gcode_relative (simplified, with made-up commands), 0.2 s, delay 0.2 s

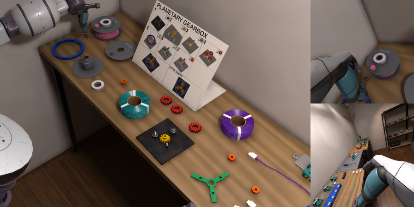R 646 -412 274, 77 14 -62, 16 -99 -2, 119, tips 21 -14 152, 30 130 154, 6 130 155. L 610 906 76, 2 0 -100, -24 -97 -1, 19, tips 24 -31 134, 25 -85 135, 9 -55 93. Base. Camera 318 -625 1143, 27 63 -72, 92 -39 0

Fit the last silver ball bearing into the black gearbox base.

T2 G91 G1 X-0.7 Y-0.2 Z-2.5 A0.1 B0.0 C0.5 S18.5
